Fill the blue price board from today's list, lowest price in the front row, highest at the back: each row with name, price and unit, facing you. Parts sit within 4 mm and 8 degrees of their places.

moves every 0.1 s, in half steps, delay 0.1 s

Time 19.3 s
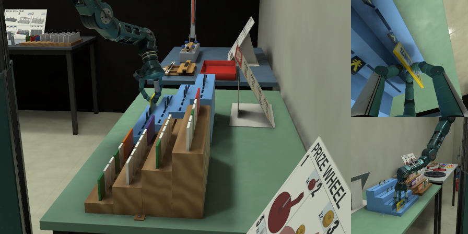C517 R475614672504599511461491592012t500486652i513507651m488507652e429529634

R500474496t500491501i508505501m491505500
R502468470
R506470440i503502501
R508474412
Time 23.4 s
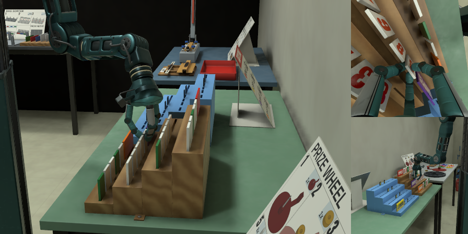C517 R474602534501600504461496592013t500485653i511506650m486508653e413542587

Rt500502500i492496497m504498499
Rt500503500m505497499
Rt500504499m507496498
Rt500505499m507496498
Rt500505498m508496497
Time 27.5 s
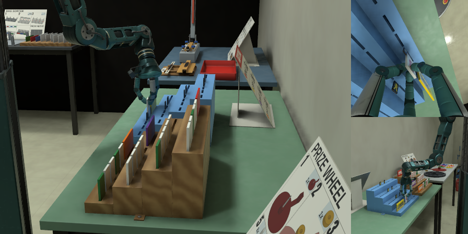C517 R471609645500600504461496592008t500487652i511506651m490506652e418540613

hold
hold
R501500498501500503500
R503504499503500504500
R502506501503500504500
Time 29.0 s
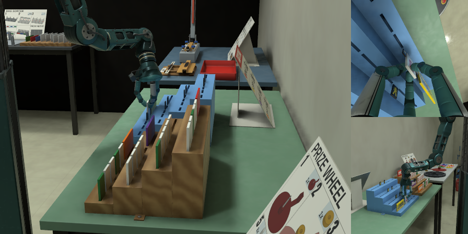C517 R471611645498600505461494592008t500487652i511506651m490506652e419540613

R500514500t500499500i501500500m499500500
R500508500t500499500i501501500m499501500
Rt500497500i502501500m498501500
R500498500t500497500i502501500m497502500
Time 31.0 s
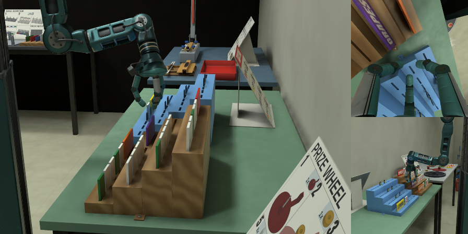C517 R476594581498600502461497592033t500475652i522513653m478513653e405544596

R501496386494500499500
R503496387494500499500
R503496387494500499500
R501496386494500499500
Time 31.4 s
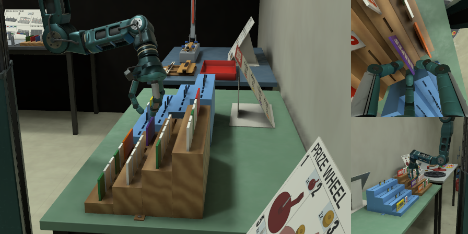C517 R476593557498600499461500592033t500475652i522513653m478513653e409543593

R501494386494500499500
R503494387494500499500
R503496387494500499500
R501496386494500499500
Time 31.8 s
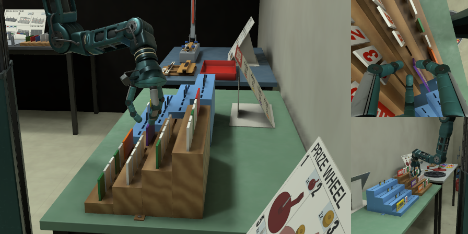C517 R476592533498600496461503592033t500475652i522513653m478513653e416542586

R495498385
R491500385496502500500
R485504387496502500500
R481508392
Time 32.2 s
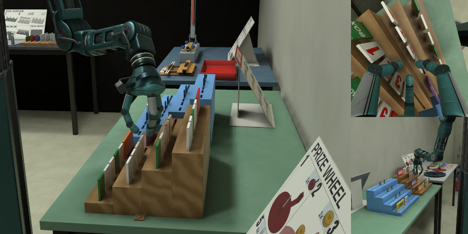C517 R475592509498600493461505592033t500475652i522513653m478513653e422538574

R476514401496500498500
R474522410
R476530432
R481536453
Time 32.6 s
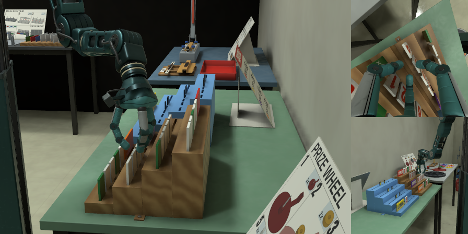C517 R470595489499600492461507592033t500475652i522513653m478513653e425533562

R491536478
R496530494
R499518502
hold
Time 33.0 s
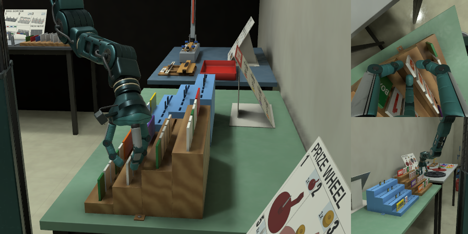C517 R468602485499600492461507592033t500475652i522513653m478513653e426531559

hold
hold
Rt500506501i495497501m505497501
Ri493496499
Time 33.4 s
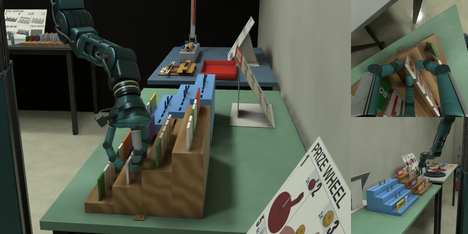C517 R468602485499600492461507592032t500476652i521512653m479512653e426531559

Rt500507501i492495498
Rt500506499i491495496m506496499
Rt500505499i492495497m506497499
Ri492496497
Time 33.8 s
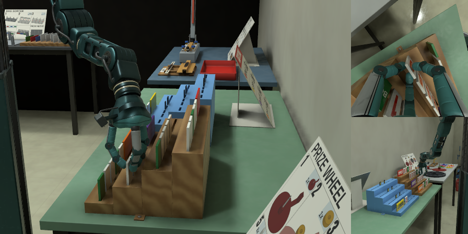C517 R468602485499600492461507592014t500485653i511507650m486508653e426531559

Ri493496498
Rt500502500i492496497m503498499
Rt500504499m505497498
Rt500505499
Rt500505498m507496496
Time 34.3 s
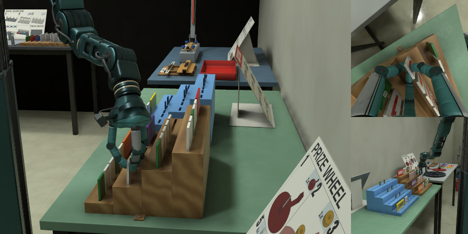C517 R468602485499600492461507592011t500486653i510506651m487507653e426531559

Rt500505497m507496496
R500498500t500505497m507496496
R500484500
R501468498
R500446500
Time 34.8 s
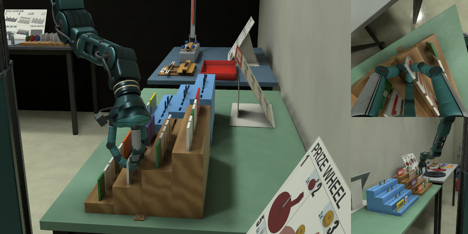C517 R468600485499600492461507592009t500487652i510506651m488507652e425532560

R499426502
R496408503
R493402510
R491418531
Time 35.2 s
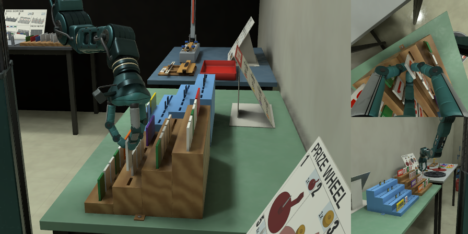C517 R468584485499600491461508592009t500487652i510506651m489507652e424533561

R491444558
R493480584
R498508602
R502524611
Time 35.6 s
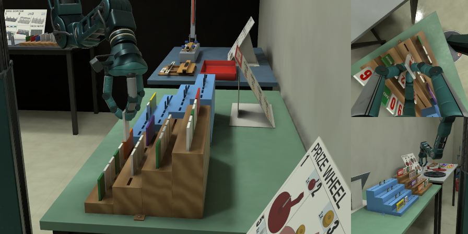C517 R466575498499600491461508592009t500487652i510506651m489507652e420538572

R503526609
R502526606
R502524606
R502524606501500503500
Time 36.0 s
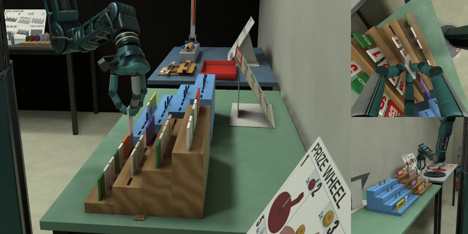C517 R467580521499600491461508592009t500487652i510506651m489507652e412542586

R502524606
R504524607502500501500
R503524609
R501524608
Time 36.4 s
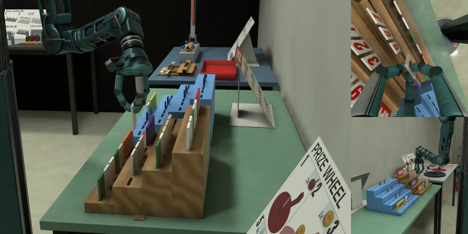C517 R467584540498600491461508592009t500487652i510506651m489507652e405543593

R502524606
R502524606
R502524606504500502500
R501524608
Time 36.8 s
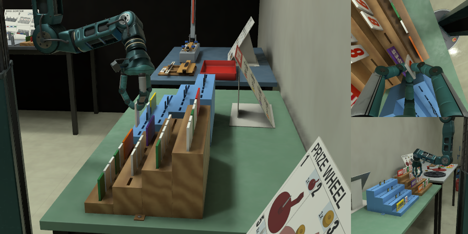C517 R467590566498600491461508592009t500487652i510506651m489507652e397544596

R504524607
R504524607
R503524609
R503524609
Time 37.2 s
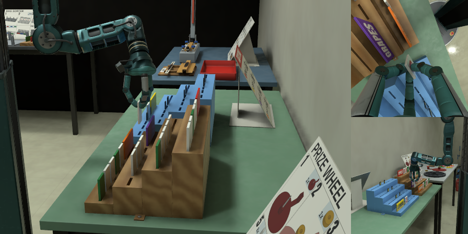C517 R468595588498600491461507592009t500487652i510506651m489507652e399544595

R503524609
R505524610
R504524607
R505524601
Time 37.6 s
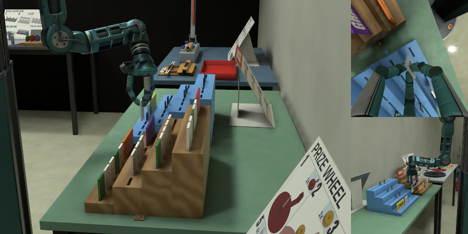C517 R468600610498600491461508592009t500487652i510506651m489507652e407543599

R505524592
R505522574
R503524555
R502524532
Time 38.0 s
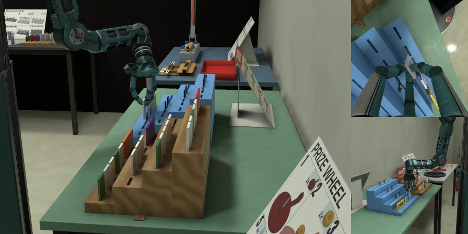C517 R469604626498600491461507592009t500487652i510506651m489507652e413542606

R500524513
R501514503502500501500
hold
hold
